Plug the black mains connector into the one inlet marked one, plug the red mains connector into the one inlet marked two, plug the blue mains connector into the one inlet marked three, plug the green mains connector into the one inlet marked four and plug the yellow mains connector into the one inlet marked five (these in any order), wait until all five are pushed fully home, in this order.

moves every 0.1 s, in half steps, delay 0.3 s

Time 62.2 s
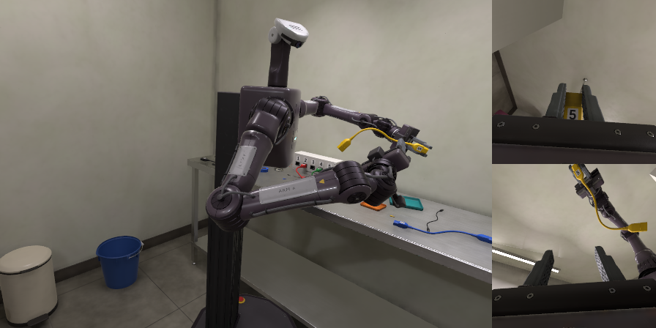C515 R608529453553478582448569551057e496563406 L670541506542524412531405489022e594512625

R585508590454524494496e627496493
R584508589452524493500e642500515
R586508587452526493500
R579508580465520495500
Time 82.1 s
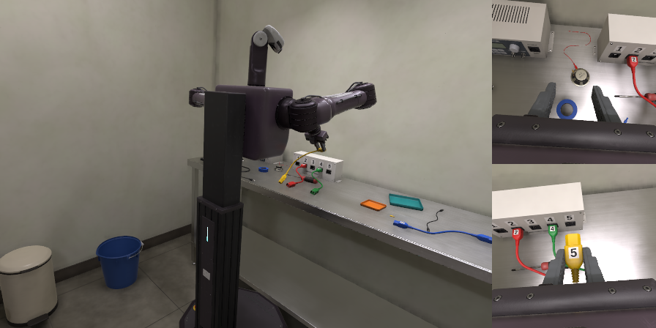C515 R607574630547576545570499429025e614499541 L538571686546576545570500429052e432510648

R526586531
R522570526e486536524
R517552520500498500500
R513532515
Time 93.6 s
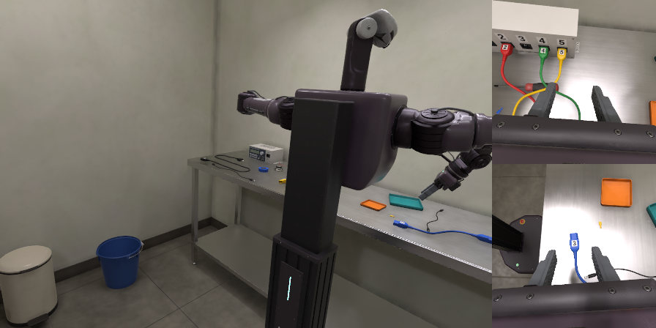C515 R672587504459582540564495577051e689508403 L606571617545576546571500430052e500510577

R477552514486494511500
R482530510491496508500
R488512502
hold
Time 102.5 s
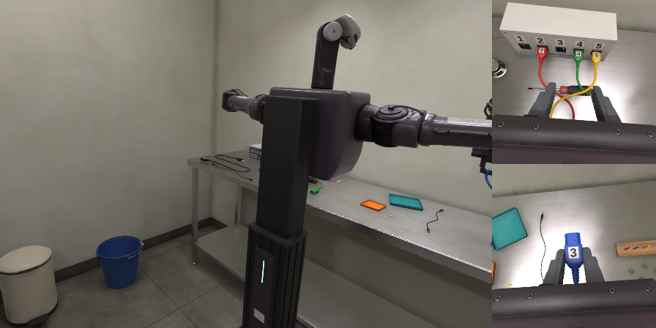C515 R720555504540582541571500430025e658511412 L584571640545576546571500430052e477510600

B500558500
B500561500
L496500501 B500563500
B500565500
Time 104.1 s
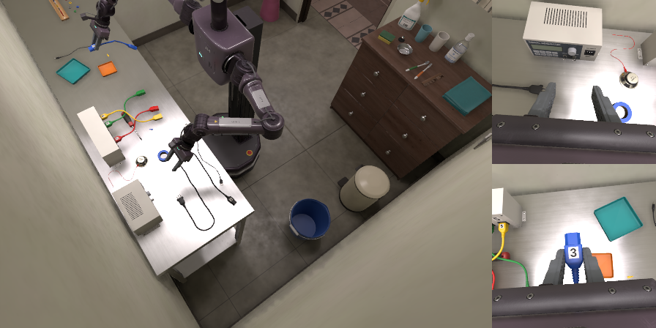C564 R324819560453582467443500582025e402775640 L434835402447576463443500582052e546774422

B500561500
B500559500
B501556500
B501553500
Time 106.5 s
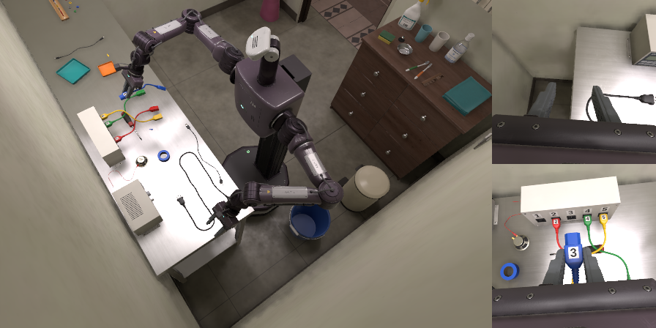C564 R371819493453582467443500582025e449775572 L481835334447576463443500582052e592774355

hold
hold
R498512496
R491532489
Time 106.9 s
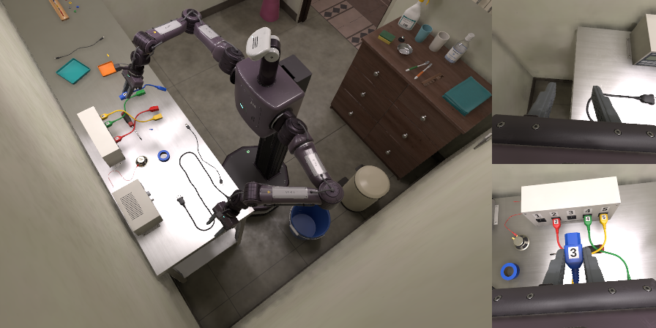C564 R371819493453582467443500582025e449775572 L481835334447576463443500582052e592774355

R482554485
R474570478
R472584474
R471588473
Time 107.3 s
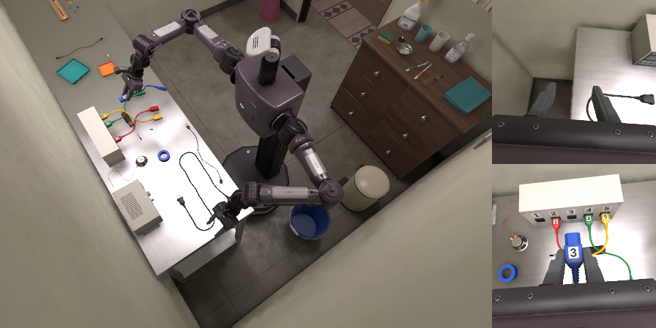C564 R369826491454582467443500582025e447775571 L481835334447576463443500582052e592774355

R471590473
R471590473
R471588473e464506449
R471586476e462506445
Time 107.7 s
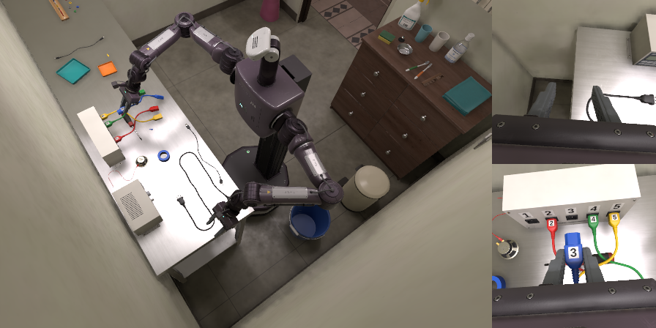C564 R362846485454583467443500582025e441776564 L481835334447576463443500582052e592774355

R474570478e469514453
R481552482e475516458
R486532486
R486518488
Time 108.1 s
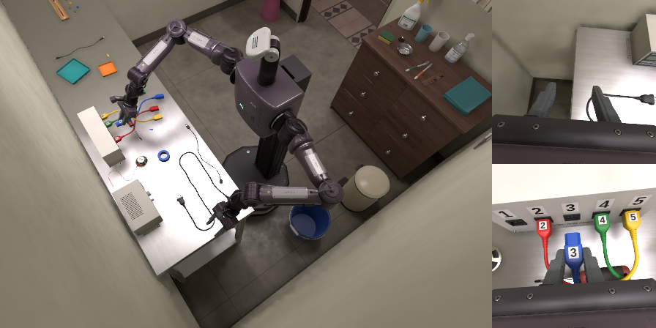C564 R355864479454582467443500582025e434778554 L481835334447576463443500582052e593774355

R488510490
R488504490
R492500494
hold
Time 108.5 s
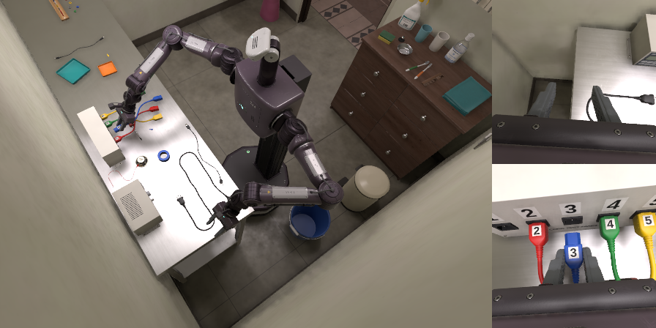C564 R351870476454582467443500582025e431780548 L481835334447576463443500582052e593774355

hold
hold
hold
hold
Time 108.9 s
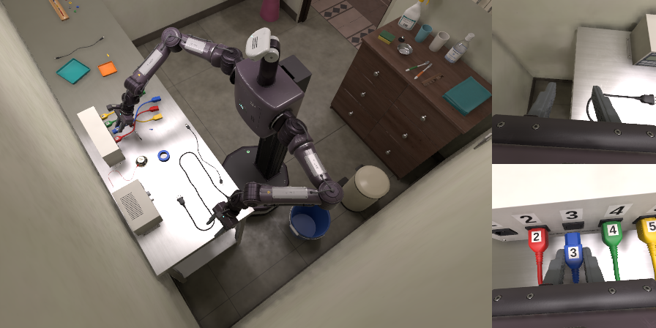C564 R350870475453582467443500582025e430780547 L481835334447576463443500582052e593774355

R500498503
hold
hold
hold
R498496499
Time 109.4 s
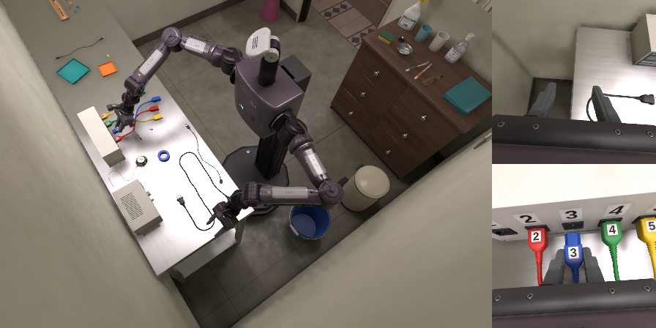C564 R350870475453582467443500582025e430780547 L481835334447576463443500582052e593774355

R495496496
R492498494
R491498495
R492498494
R494498495
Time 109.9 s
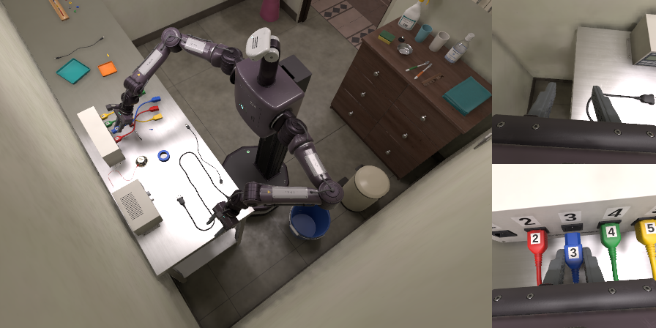C564 R349870474454582467443500582025e430780545 L481835334447576463443500582052e593774355

R493498496
R492496494
hold
hold
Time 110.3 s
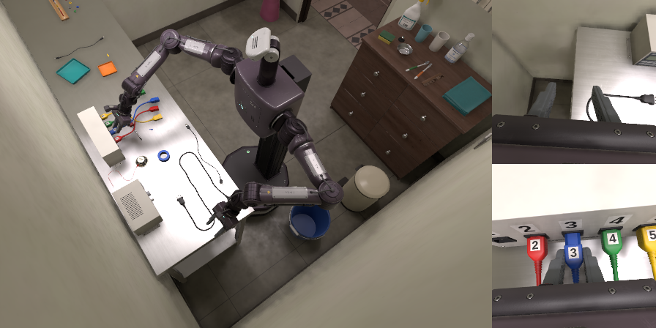C564 R346870473454582467443500582025e429780543 L481835334447576463443500582052e593774355

hold
R491496492
R486496488
R480496486
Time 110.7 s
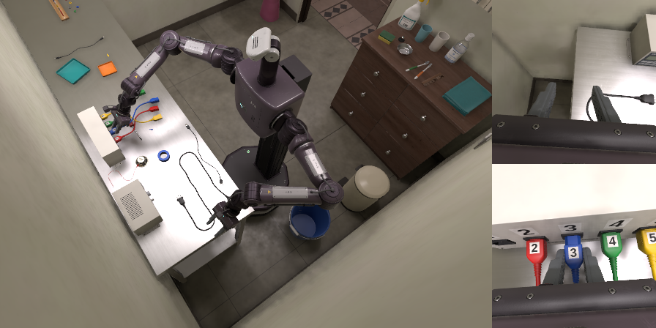C564 R346870473454583468443500582025e428780542 L481835334447576463443500582052e593774355

R479496485
R477496484
R474496481
R474496481
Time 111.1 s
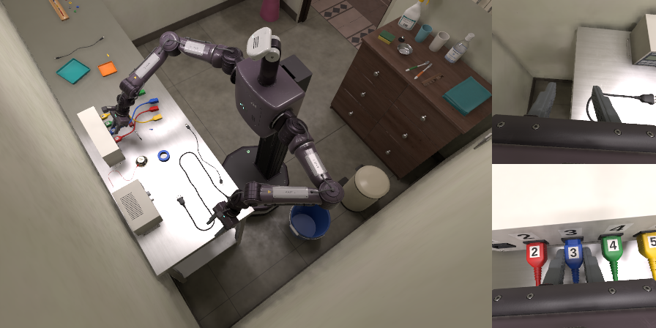C564 R345870472455583468443500582025e427781539 L481834334447576463443500582052e592774355

hold
R485496490
R495496496
R500496500
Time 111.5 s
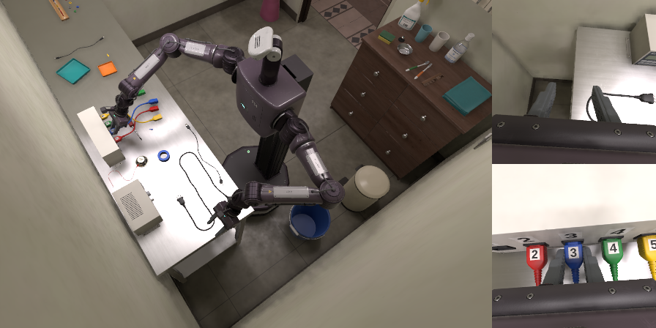C564 R344870471455584468443500582025e427781537 L482834335447576463443500582052e592774354

R506496502
R507496501499500502500
hold
hold
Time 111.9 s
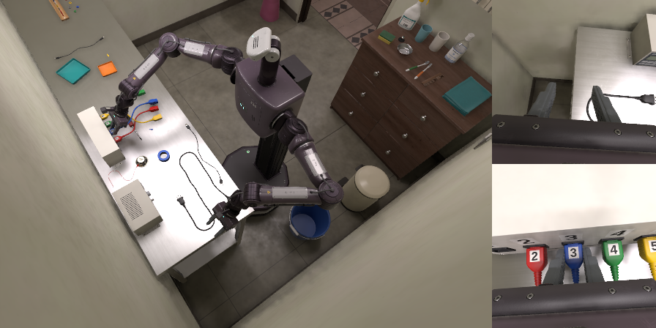C564 R344870471454583468443500582024e427781540 L481835334447577463443500582052e592774355

hold
R507496501500500500515
R506496502500500500513
hold
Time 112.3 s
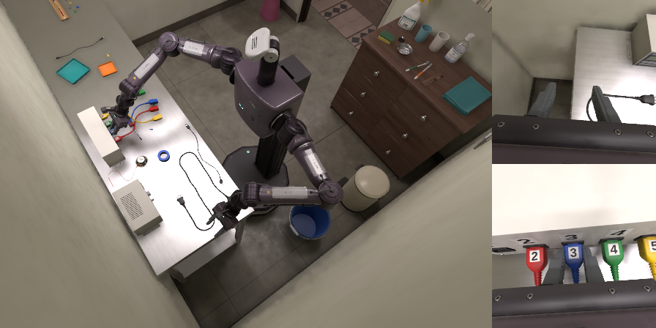C564 R344870471453582468443500582024e428781540 L481835334447576463443500582052e593774355

hold
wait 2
R503496500
R507480504
R514460509
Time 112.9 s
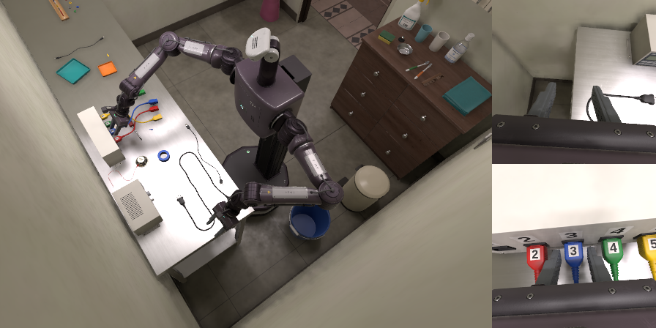C564 R345870472453582468443500582037e428781541 L481835334447576463443500582052e593774355

R524446509500498500500
R539442504503496500500
R563438493504492498500
R584438481505488497503
